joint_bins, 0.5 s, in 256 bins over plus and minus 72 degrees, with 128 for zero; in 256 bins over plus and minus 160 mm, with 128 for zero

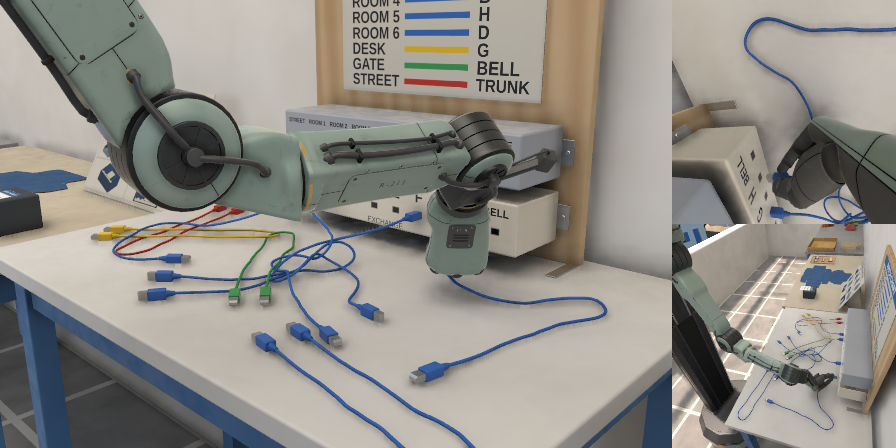R joints 5 23 67 41 -71 113, 744 117 70, 56 82 -15, -10 -11 -99, 0, tips 18 43 148, 21 70 150, 8 54 76, -14 51 68. Torso joints 757. Base. Camera 50 -609 366, 53 80 -27, 83 -56 -2

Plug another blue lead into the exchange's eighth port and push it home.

127 126 130 129 132 135 0 128 128 128 128 128 128 128 128 128 128 128 128 128 128 128 128
